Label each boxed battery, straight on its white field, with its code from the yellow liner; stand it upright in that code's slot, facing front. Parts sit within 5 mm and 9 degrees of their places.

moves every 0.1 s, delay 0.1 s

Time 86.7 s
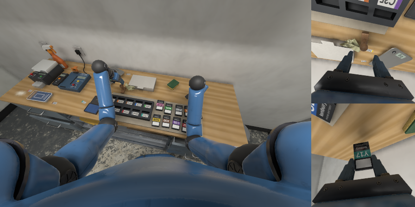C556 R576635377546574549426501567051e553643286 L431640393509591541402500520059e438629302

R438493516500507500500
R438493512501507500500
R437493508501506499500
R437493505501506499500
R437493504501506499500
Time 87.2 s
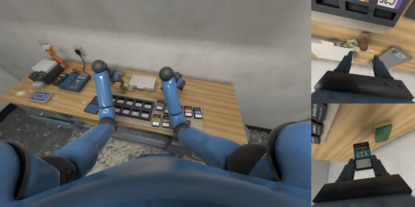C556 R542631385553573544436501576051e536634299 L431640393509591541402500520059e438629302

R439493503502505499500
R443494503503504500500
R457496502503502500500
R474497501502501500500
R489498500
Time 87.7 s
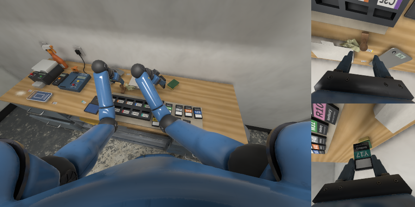C556 R511628386558570542443499582051e518623304 L431640393509591541402500520059e438629302

hold
R501500500
hold
hold
B501505507
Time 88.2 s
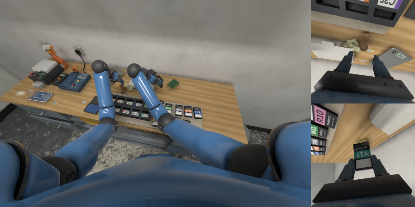C556 R508628387558570542443498582051e516622304 L431640393509591541402500520059e438629302

B502514520
B504525535
B505535548
B505542558
B505547565
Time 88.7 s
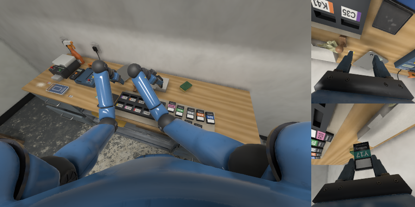C556 R507628387558570542443498582051e520622304 L431640393508591541402500520059e441629303

B505550570
B505551572
B505550570
B505547566
B505542559
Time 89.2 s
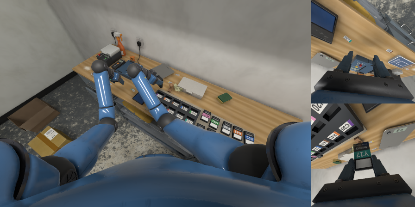C556 R508628387558570542443498582051e516622304 L431640393509591541402500520059e438629302

B505535550
B504526538
B502517525
B501507511
hold
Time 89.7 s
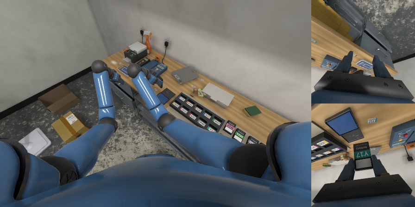C556 R508628387558569542443498582051e518622304 L432640393509591541402501520059e440629302

hold
hold
hold
hold
hold
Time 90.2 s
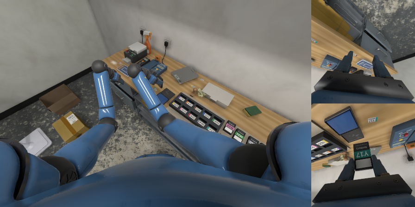C556 R508628387558570542443498582051e516622304 L431640393509591541402500520059e438629302

hold
hold
R500504503 L498503493499498500500
R498511508 L494507484499496500500
R495521515499501500500 L489514470498492499500
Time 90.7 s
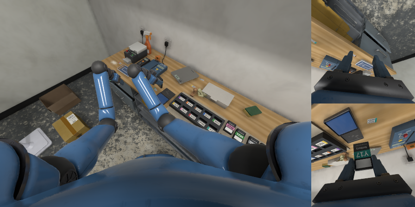C556 R507629388558570542443498582051e516622305 L430641391508591541402501518059e437630301

R493529521 L485520458496488499500
R493532524499501500500 L483524451495486499500
R494531523 L483525448496486500500
R495523518 L482525447496486500500
R497514511500500501500 L482525447496485500500
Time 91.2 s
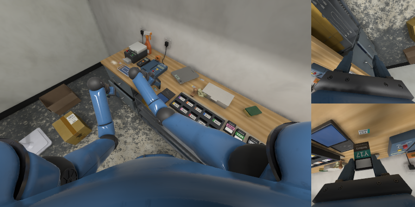C556 R504645399560570539445500584051e515616310 L422653366500593536400502494059e439641283

R498506504 L482526447496485500500
L482525447497485500500
R500499500 L483524449497486501500
L485522454497487501500
L489516467498490501500
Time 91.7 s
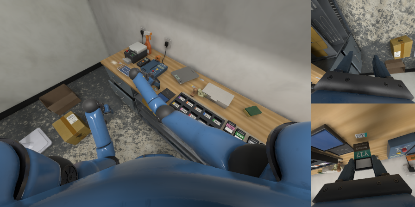C556 R504648401559571539445500584051e514613313 L413667338491595529406501467059e443648257

R500500500 L493509480499494501500
L496504491
L499501497
hold
hold
L500500500
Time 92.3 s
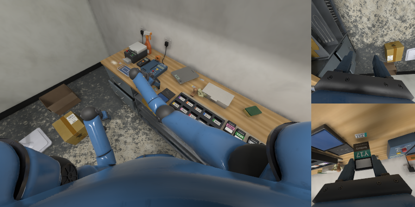C556 R504648401559571539445500584051e514613312 L410670330488595527408500460059e446649248

hold
R500501501
R501504503
R501507504
R501510504
R500510502
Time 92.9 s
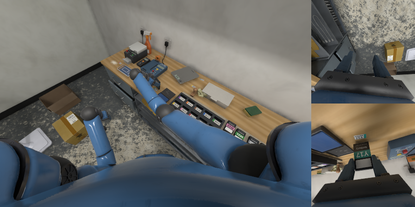C556 R504650403559571539445500584051e514612313 L410670330488595527408500460059e446649248

R500508501
R500506500
R500503500
R499503499
R498504499
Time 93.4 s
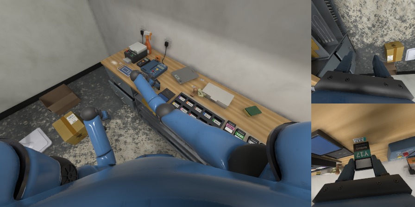C556 R504653404559570539445500583051e514611314 L410670330488595527408500460059e446649248

R498504498
R497504497
R497504497
R497504497
R496504497499497502500
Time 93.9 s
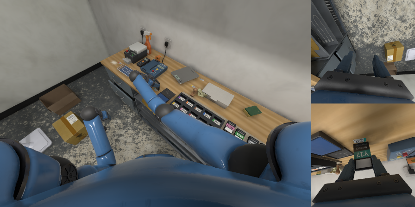C556 R503653403560570540445500583051e513611314 L410670330488595527408500460059e446649248

R495504497499491501500
R494504496499485501500
R493504495499480501500
R493504494499478501500
R493503493499477501500
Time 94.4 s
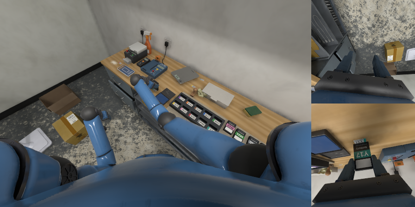C556 R500653401550570551429500570051e517621307 L410670330488595527408500460059e446649248

R493503491499477501500
R493503490499477501500
R493503486498481501500
R493503480498488501500
R493503478499499500500
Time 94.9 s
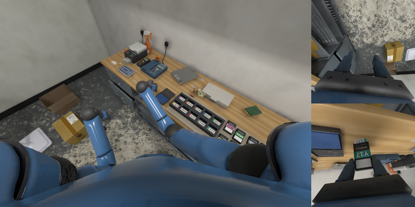C556 R496653395524570567406500534051e526634294 L410670330488595527408500460059e446649248

R494503481499511500500
R495503484499520501500
R494503486499523501500
R494503488499519500500
R494503489498511501500
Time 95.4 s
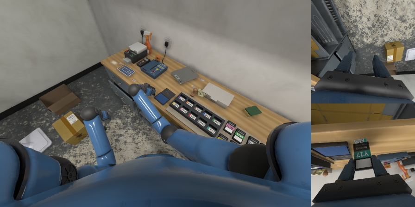C556 R493653387539570560416500554051e521632293 L410670330488595527408500460059e446649248

R495503492499505501500
R498503496499502501500
hold
hold
hold
R500503498
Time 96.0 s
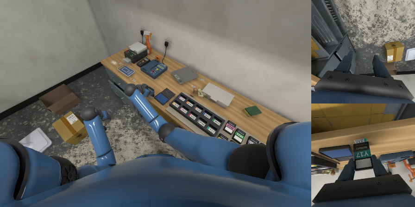C556 R491653384545570556422500563051e517630294 L410670330488595527408500460059e446649248

R498503496499501501500
R495503493499503501500
R492503490499503501500
R491503489499502501500
R493503491
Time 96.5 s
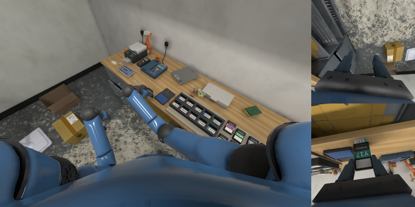C556 R489653381547570554424500565051e516630293 L410670330488595527408500460059e446649248

R495503493499501501500
R497503495
hold
hold
R501503500
R502502502
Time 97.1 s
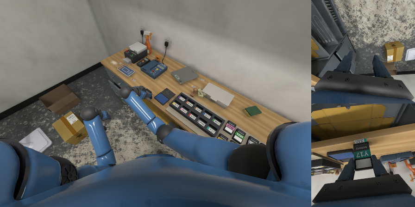C556 R487653379547570554425500566051e515630292 L410670330488595527408500460059e446649248

R503499503
R504496503
R503490502
R501486501
R500490500
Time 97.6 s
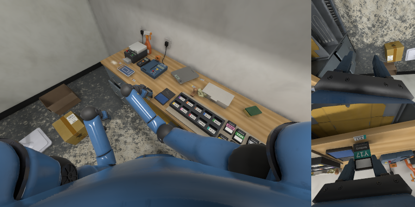C556 R488650380546571553425500566051e515629293 L410670330488595527408500460059e446649248

hold
hold
hold
R500494500
R501486500
R505477499
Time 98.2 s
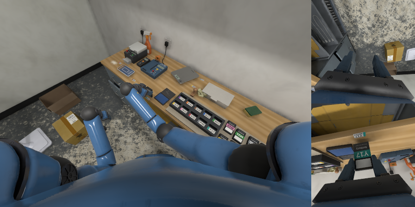C556 R488648380547571553425500566051e515629294 L410670330488595527408500460059e446649248

R514472497500501500500
R532479495500502500500
R551491493499503500500
R560496491499504500500
R562497490500504500500
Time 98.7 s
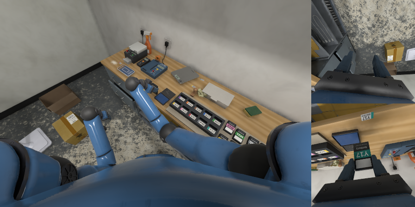C556 R502637378547571552426500568051e521632293 L410670330488595527408500460059e447649248

R562497490500504499500
R562496490500504499500
R561496490500504500500
R562497491500504500500
R562497491500504499500
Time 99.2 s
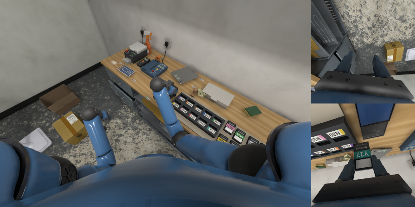C556 R536635373550572548431500573051e537640287 L410670330488595527408500460059e446649248

R561497490500504499500
R561496490500504500500
R561496491500504500500
R561496491500504500500
R561497490500504499500
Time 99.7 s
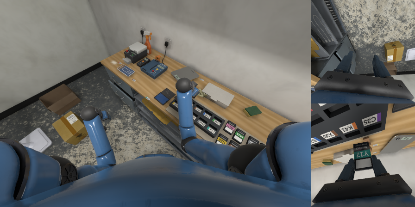C556 R567634369553572545436499577051e550644283 L410670330488595527408500460059e446649248

R561496490500504499500
R561496490500504500500
R561496491500504500500
R561496491500503499500
R561496491500503499500
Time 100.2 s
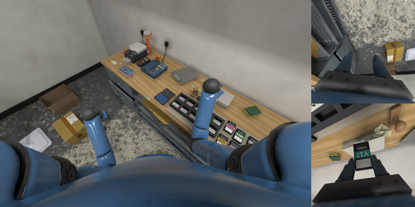C556 R605632363556572540442500582051e561644282 L410670330488595527408500460059e446649248

R561496491500504499500
R561497491500504499500
R561496491501504500500
R561496491501504500500
R561496491500503499500
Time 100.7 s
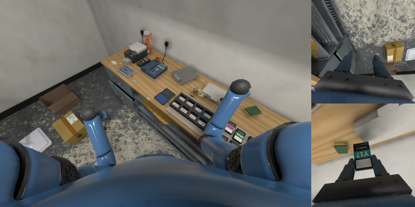C556 R639630358559572536448500585051e574641285 L410670330488595527408500460059e446649248

R561496491500503499500
R561496491500504499500
R559496492500504499500
R553496493501503499500
R539497495501502500500
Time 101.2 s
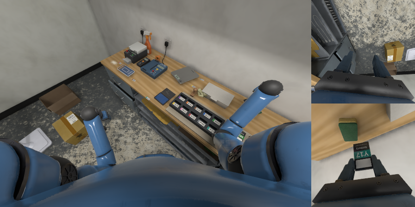C556 R673629353563571532454501589051e590634288 L410670330488595527408500460059e446649248

R524498497
R510498499
hold
hold
hold
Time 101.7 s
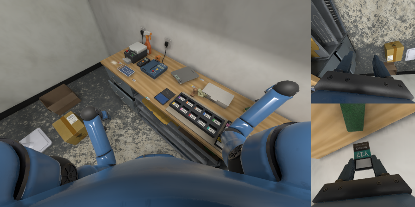C556 R685628351563571532455500590051e597630289 L410670330488595527408500460059e446649248

R500500500
hold
R500500500 B501503502
B503511506
B506522511
B510533517
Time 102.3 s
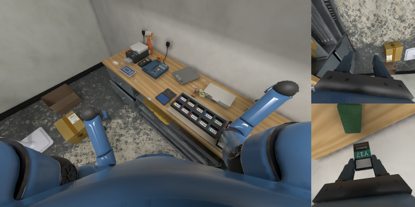C556 R684628351563571532455499590051e596630289 L410670330487595527408499460059e445649248

B512543522
B514552526
R497498500500501499500 B516557529
R499498499 B517560531
B516561532
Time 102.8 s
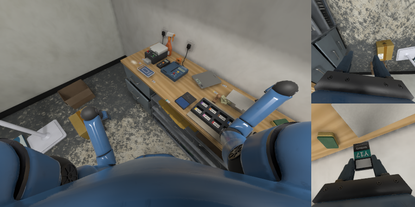C556 R685628351563571531456500590051e597630289 L410670330488595527408500460059e446649248

R500499500 B515560532
B515557530
B514552527
B513545523
B510536519
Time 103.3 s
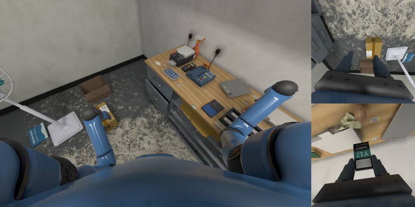C556 R685627351564570531456500590051e601630288 L411671330488595527408500460059e450649248

B507526514
B504514508
hold
hold
hold
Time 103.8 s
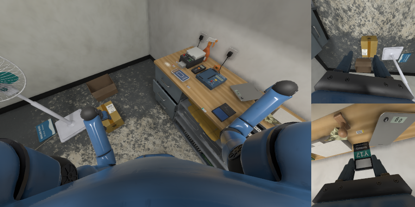C556 R685627351564570531456500590051e598630289 L411671330488595527408500460059e447649248

hold
hold
R504498507 B500500500
R513500515
R524503524500499500500
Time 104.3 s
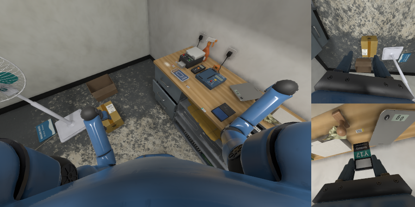C556 R687627353564571531456500590051e599629290 L411671330488595527408500460059e447649248

R530507530
R521517524500499500500
R509528512
R503533503
R501532500
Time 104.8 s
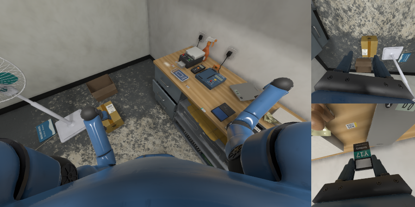C556 R697637364563571532455500589051e604622296 L410670330488595527408500460059e446649248

R500525499
R500516499
R499507500
R499502500
hold
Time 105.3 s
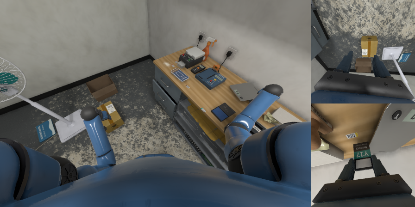C556 R697647364563571532455500589051e601625294 L410670330488595527408500460059e446649248

hold
R502502496
R503505494
R503509493
R502510494
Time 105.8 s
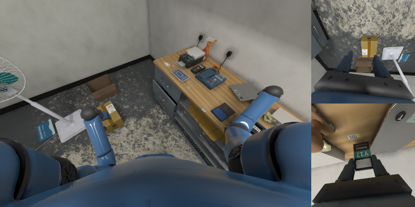C556 R698649363563571532455500589051e602625293 L410670330488595527408500460059e446649248

R501509496
R500507499
R500505500
R500503500
R499502499
